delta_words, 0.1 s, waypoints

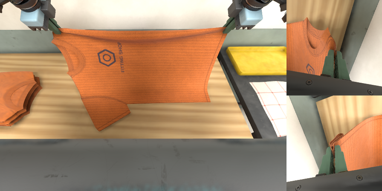R 314 284 482, 0 91 42, 1 42 -91, 6. L -323 284 476, -1 91 42, 0 -42 91, 5. Base. Head 0 57. Camera 572, 0 84 54, 100 0 0

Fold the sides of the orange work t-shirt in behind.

R up 3 away 1 tipaway 0 open 1 L up 3 away 1 tipaway 0 open 2 B501499500 E502500
